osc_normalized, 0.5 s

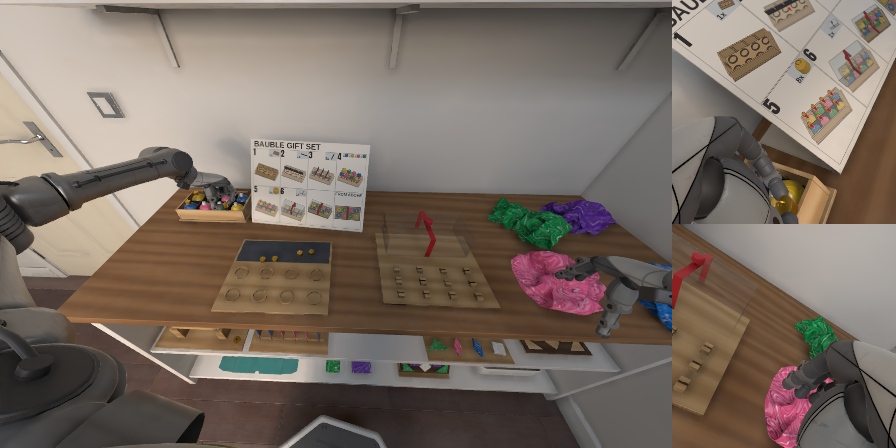R 478 -400 959, 0 0 -100, 100 0 0, 104, tips 9 -10 133, 25 112 135, 6 113 135, -11 113 131. L 658 558 886, 0 -1 -100, -90 43 0, 4, tips 17 -36 122, 19 -65 123, 7 -48 68, -11 -47 60. Base. Head 14 42. Camera 135 21 1373, 72 18 -67, 24 -97 0

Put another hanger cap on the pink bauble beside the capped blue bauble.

[0.000, 0.000, 0.000, 0.000, 0.000, 0.000, -1.00, 0.000, 0.000, 0.000, 0.000, 0.000, 0.000, 0.000, 0.000, 0.000, 0.000, 0.000, 0.000, 0.104, 0.669, 0.023, -0.002, -0.001, 0.173, 1.00, 0.000, 0.000, 0.000, 0.000, 0.000, 0.000, 0.000, 0.000, 0.000, 0.000, 0.000, 0.000, 0.000, 0.000, 0.000, 0.000, 0.000]
